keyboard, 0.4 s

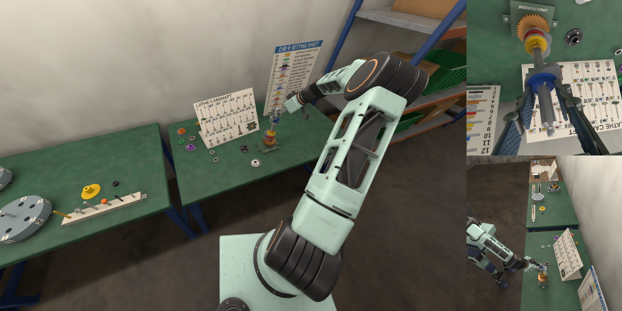R 240 540 718, -39 82 41, -72 0 -69, 35. Base. Camera 803, 0 78 63, 100 0 0

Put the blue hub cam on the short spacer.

> f60 x35
